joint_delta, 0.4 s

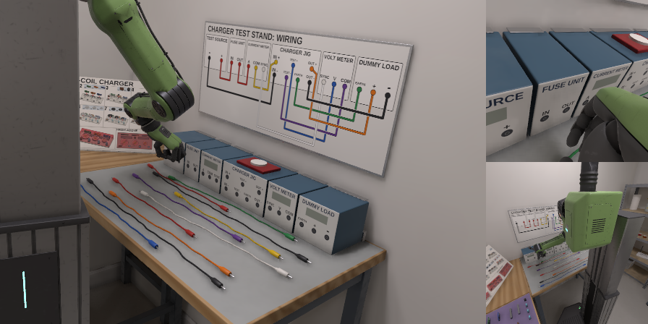R joints -19 35 100 -93 142, 279 -470 67, 27 -13 -96, -61 -79 -7, 6, tips 17 32 107, 18 62 108, 6 43 74, -10 40 66. Torso joints 912. Base. Camera -1030 17 536, 82 -49 -31, -48 -87 11

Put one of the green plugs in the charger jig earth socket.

R500501502498500499t500500499i500500500m499500499r500500500 T471 B500500500
